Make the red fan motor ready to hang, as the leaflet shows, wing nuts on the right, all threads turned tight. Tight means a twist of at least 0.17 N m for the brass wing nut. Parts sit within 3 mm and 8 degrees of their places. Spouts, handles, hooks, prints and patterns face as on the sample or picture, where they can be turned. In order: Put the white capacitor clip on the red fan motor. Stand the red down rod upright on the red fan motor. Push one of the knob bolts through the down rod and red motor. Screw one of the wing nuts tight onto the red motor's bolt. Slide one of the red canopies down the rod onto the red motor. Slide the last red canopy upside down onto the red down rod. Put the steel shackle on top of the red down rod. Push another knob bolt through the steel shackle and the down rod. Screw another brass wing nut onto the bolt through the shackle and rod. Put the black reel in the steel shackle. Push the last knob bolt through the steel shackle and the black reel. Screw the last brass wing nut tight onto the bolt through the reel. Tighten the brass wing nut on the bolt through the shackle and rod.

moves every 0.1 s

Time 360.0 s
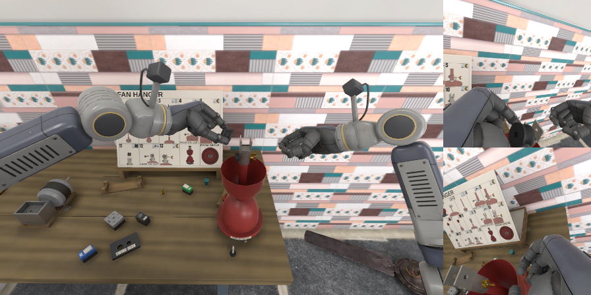C536 R537577352414549489505530595006t517532607i518563608m507543574r490540566l478539559e602600282 L504559347582556495489508401013t515472624i515435625m507455563r490457556l478458551e391552289 E500536

L529495513493491484500t501489497
L520503508495494489500
L510507503t501491498i501509498
L503505501500499498500t501495499i501505499e503502503
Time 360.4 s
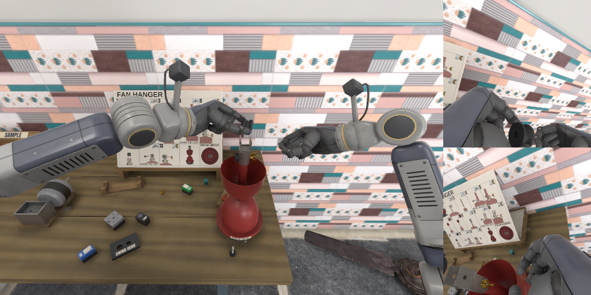C536 R537577352414549489505530595006t517532607i518563608m507543574r490540566l478539559e602601281 L514558352591542499499502400013t515472624i515434625m507455563r490457556l478458551e396553294 E500536

L500502499500499499500t501496499i501504499m500501502r500500502l501501502
Lm500501503r500501502
Lr500501503l501501502
L500500499m500500502l501500502
